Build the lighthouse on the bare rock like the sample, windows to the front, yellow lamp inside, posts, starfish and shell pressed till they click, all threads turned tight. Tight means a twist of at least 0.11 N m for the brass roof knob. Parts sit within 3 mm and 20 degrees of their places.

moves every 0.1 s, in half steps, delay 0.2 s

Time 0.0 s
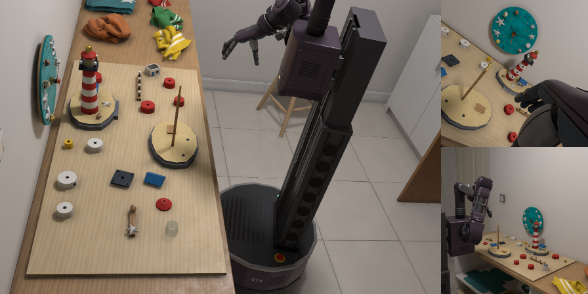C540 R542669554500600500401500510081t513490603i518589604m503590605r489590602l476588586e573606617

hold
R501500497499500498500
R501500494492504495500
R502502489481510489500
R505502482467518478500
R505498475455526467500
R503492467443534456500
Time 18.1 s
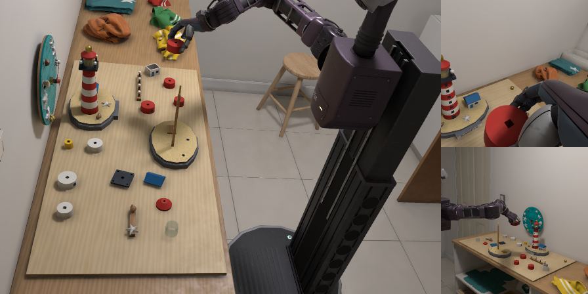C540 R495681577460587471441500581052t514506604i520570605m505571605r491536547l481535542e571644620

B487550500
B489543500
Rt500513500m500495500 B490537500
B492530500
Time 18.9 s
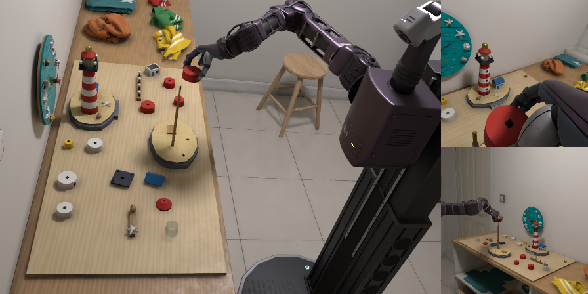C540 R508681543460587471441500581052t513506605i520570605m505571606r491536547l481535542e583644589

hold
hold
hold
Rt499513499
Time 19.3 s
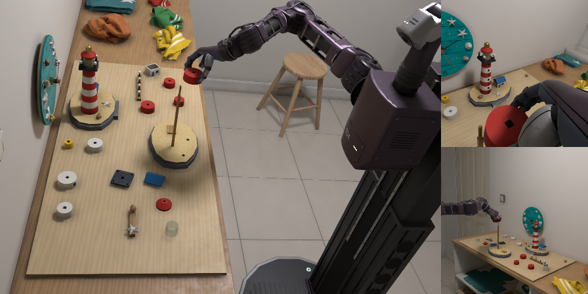C540 R508681543460587471441500581052t513506605i520570605m505571606r491536547l481535542e583644588

hold
hold
R492500491
R479502483502500499500
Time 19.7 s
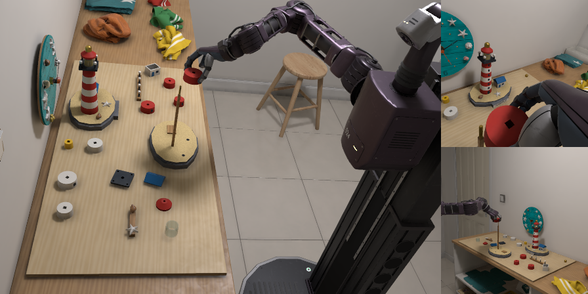C540 R508681542460587471441500581052t512506605i520570605m505571606r491536547l481535542e583644588

R465504472502498496500e467484474
R458506468502498496500
R468512476
R483522485502500499500
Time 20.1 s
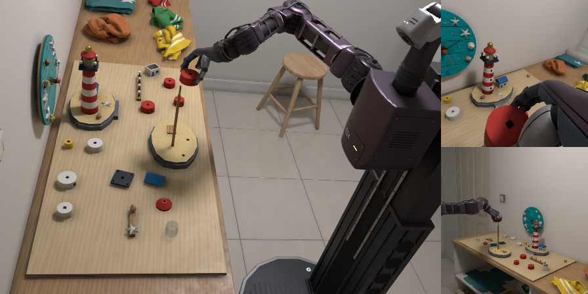C540 R504681540461587471441500580052t512506605i520570605m505571606r491536547l481535542e579643585

R497530495
R502536499t502513499m500494499
R503540498
R502542496
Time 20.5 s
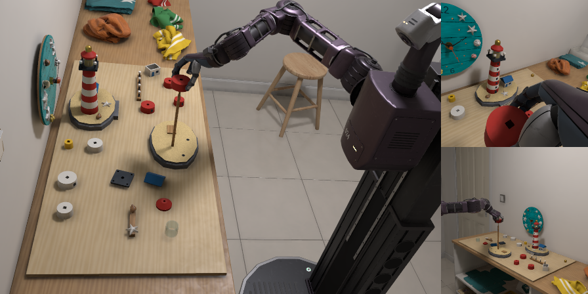C540 R499685537462588472440500580052t512506605i520570605m505571606r491536547l481535542e574643581

R502550496
R502560499
R502574499
R502580499e491530494
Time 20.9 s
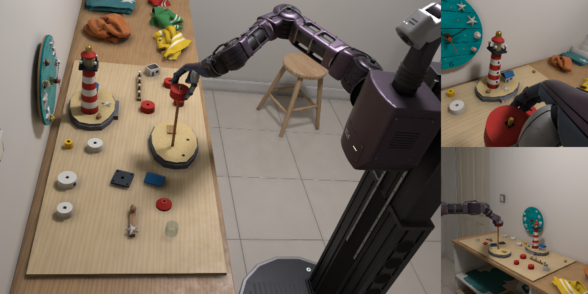C540 R500696537462588472440500580052t513506604i520570605m505571605r491536547l481535542e573648581

R502584499e492532491
R502584499e488530489
R503584498
R503584498
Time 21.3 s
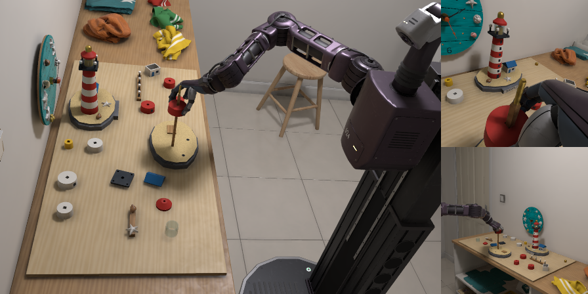C540 R499712537462588472440500580052t513506604i520570605m505571605r491536547l481535542e571655579

R503584498
R502584499
R502580499e489538479
R502576499e491536479
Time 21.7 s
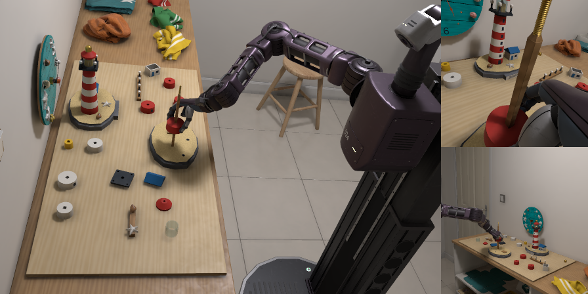C540 R500729537462588472440500580052t513506604i520570605m505571605r491536547l481535542e569663576

R503556498e495528484
R503536498t500510500i500495500m500496499e496520491
R502516499t500503500i500498500m500499500
Rt500499500i500501500m500501500
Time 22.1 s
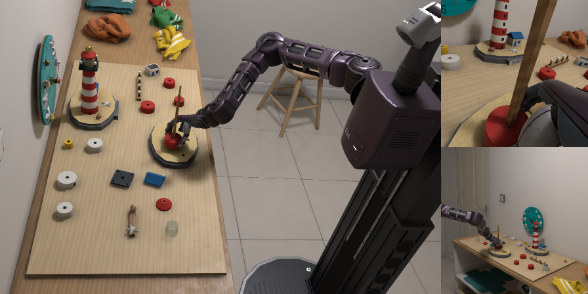C540 R500742537462588472440500580052t513506604i520570605m505571605r491536547l481535542e568668573

Rt500497500i500503500m500503500
Rt500495500i500505500m500505500
Rt500491500i500510500m500510500r500500503l500499503
Rt500494500i500508500m500508500r500499503
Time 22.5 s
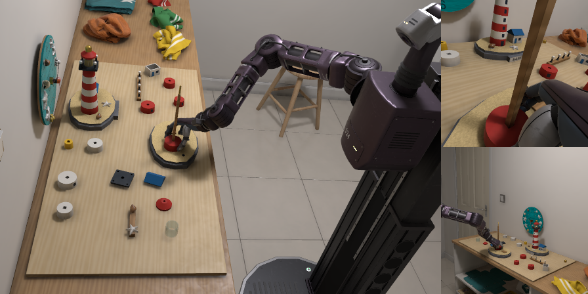C540 R500744537462588472440500580056t513504604i520572605m505572605r491536547l481535542e567669573

Rt500498500m500504500r500498506l501498505
Rr500499503l500500503
Rr500500503l500500502
Rr500500502l500500501
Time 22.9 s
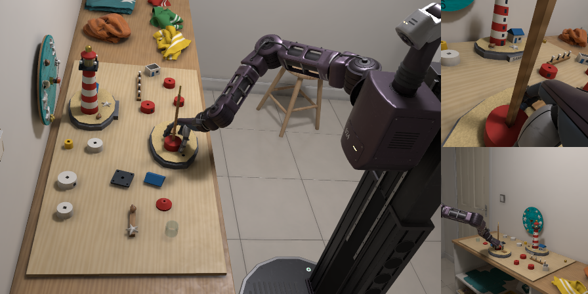C540 R500744537462588472440500580072t513497605i520581605m505581606r491534552l482533547e567669573

Rl500500501
Rr500500502
Rl501500501
R506494501r500500501
R513484506
R529472515
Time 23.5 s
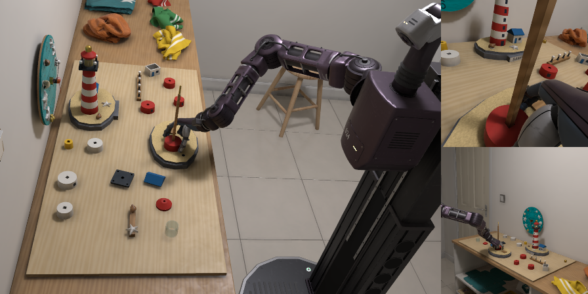C540 R500744537462588472440500580071t513497605i520581605m505581606r491534555l482534549e567669573

R550464525l500499501
R574466526t500503501i500498501m500499500
R597478521t500508501i500495501m500496500r500500499l500500499e559484555
R615490516t500502500i500498500m500499500r500499500l501500500e560488549
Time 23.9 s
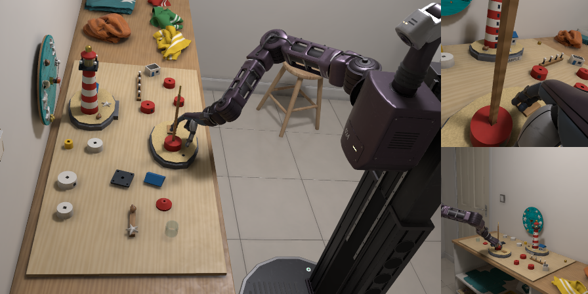C540 R506739540462588472440500580071t513497605i520581605m505581606r492534555l482533550e571667578

R621498514t500505500i500497500m500498500r500500499l500500499
R617500512t499497499i500502499m500501499r500500501l500500501
R612500511m500501500
R591500508
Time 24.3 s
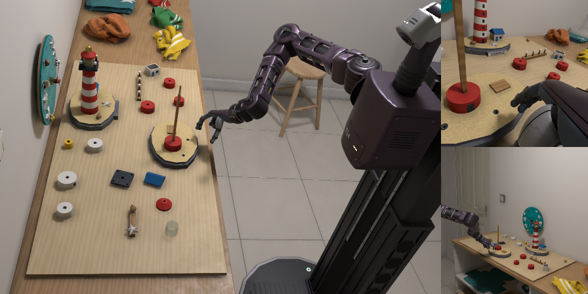C540 R531737544462588472440500580063t513503605i520578606m505578605r492534555l482533549e586665590

R563500505t500498500i500501500
R534500502
R514500500
hold
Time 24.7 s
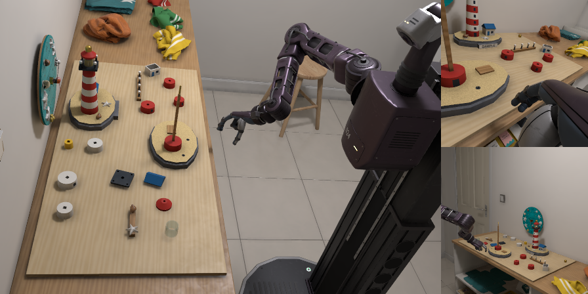C540 R544736546462588472440500580068t512499605i520580605m505580605r492534556l482533550e593665593

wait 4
R498502497
hold
hold
hold
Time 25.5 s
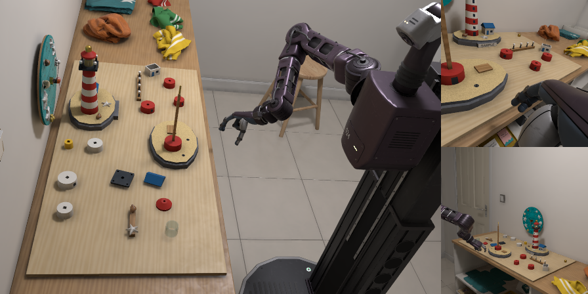C540 R545737546462588472440500580068t512499605i520580605m505580605r492534556l482533550e594665593

B501500501
B507502509
B518506525
B530511542
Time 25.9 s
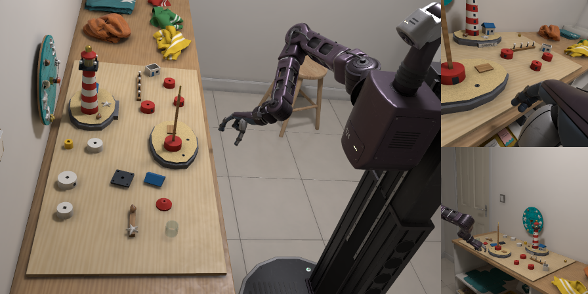C540 R544737545462588471440500580068t512499605i520580605m505580606r492534556l482533550e592665593

B540515555
B546517563
B548518567
B546517564
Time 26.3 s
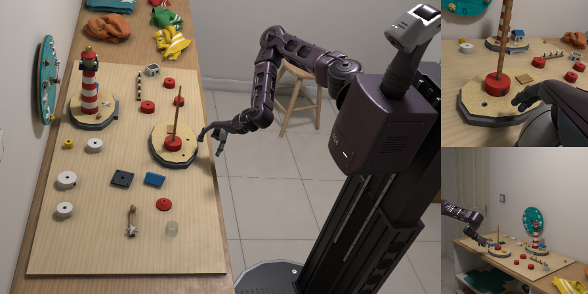C540 R524737524466588467430500571068t512499605i520580605m505580606r492534556l482533550e571665581

B540515556
B531512544
B519507527
B508503511
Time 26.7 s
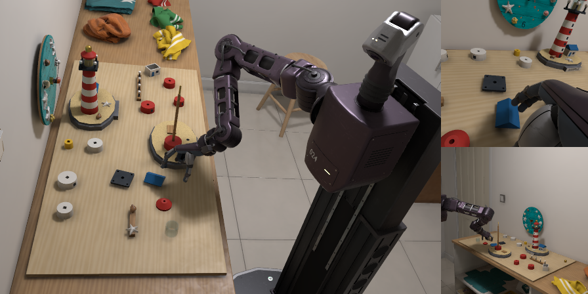C540 R499737489474588461417500556068t512499605i520580605m505580606r492534556l482533550e531665550

hold
hold
hold
hold
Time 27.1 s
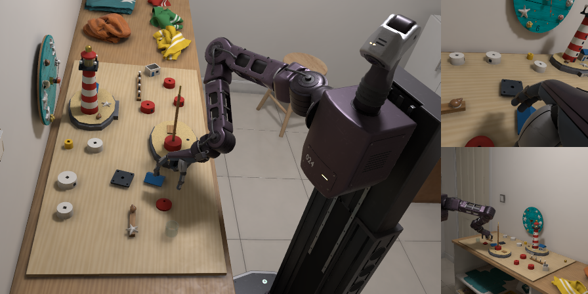C540 R499737486474588460416500555068t512499605i520580605m505580606r492534556l482533550e528665547

hold
hold
hold
R490500499500502500500
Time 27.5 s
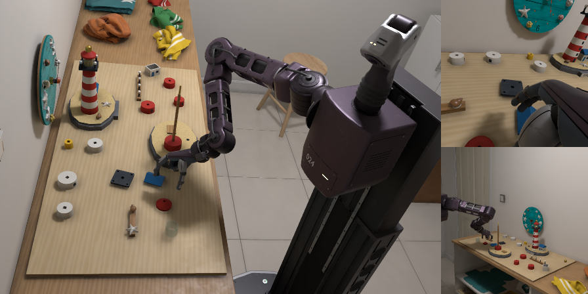C540 R498737485474588461416500555068t512499605i520580605m505580606r492534556l482533550e528665547

R477500501500504500500
R452502503500510500500
R431502504498514501500
R411504505498518501500
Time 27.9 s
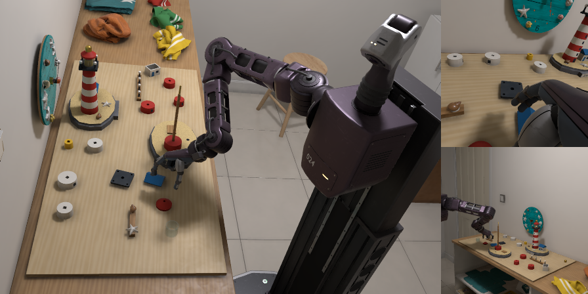C540 R495737486474588461417500556068t512499605i520580605m505580606r492534556l482533550e528665547

R397504507499520503500
R391504508501522502500e468496466
R391504508500522500500
R391504508498522501500
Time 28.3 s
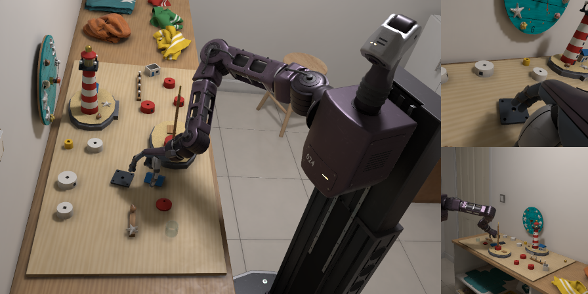C540 R474738488468588464426500567068t512499605i520580605m505580606r492534556l482533550e522665541

R391504508499522503500
R391504508499522503500
R393504507499522503500e463508436
R402504506499520503500e468510435
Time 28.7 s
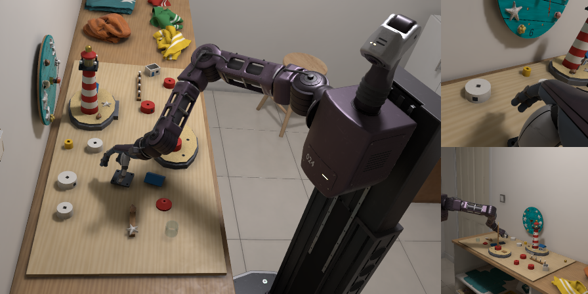C540 R455739489463587468435500576068t512499605i520580605m505580606r492534556l482533550e518666535

R415502505501518502500
R441502505501512502500
R464500504501508502500
R485498503
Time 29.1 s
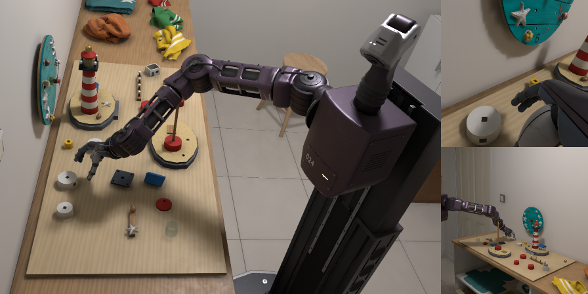C540 R434740491458587473446500584068t512499605i520580605m505580606r492534556l482533550e511668520

hold
hold
hold
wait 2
R504500500
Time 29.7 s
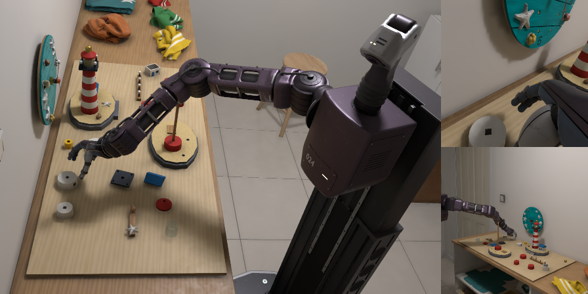C540 R432740492457587474448500585068t512499605i520580605m505580606r492534556l482533550e510669518

hold
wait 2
R494506494
R484516489
R475530480
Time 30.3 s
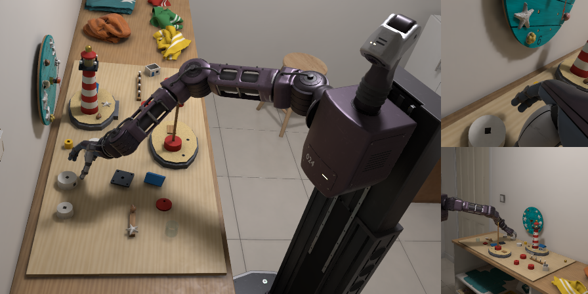C540 R432740492457587474448500585068t512499605i520580605m505580606r492534556l482533550e510669518

R473538480t500503500i500497500m500497500
R480538484t500504501m500498500r500500499
R493530493t500502500m500497500r500500499
R502516499t500503500i500498500
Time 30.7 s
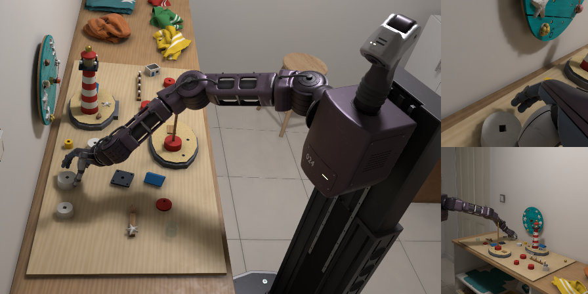C540 R427747488457587474448500585065t512500605i520578605m505578606r492534556l482533550e509674510

Rt500500499i500499500m500499500
Rt500501500i500498501m500498500
R502498499t500503500i500494500m500495500r500500501
Rt500504500i500495500
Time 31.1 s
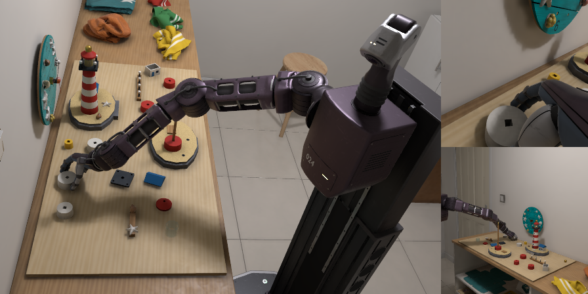C540 R427750488457587474448500585061t513503605i520576605m505576606r492534555l482533550e509678506

Rm500495500
Rt500503500i500495500m500495500
Rt500504500m500495500
Rt500499500i500499500m500500499
